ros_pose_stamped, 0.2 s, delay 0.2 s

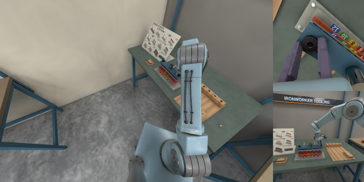R 625 82 140, -26 -4 -97, -16 99 0, 28. Camera 5 210 700, 51 20 -84, 36 -93 0
pose: {position: {x: 0.6253, y: 0.0822, z: 0.1400}, orientation: {x: 0.078, y: -0.988, z: 0.012, w: 0.130}}
gripper: {position: 0.0285}

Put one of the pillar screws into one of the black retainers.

pose: {position: {x: 0.6253, y: 0.0822, z: 0.1431}, orientation: {x: 0.078, y: -0.988, z: 0.012, w: 0.130}}
gripper: {position: 0.0366}
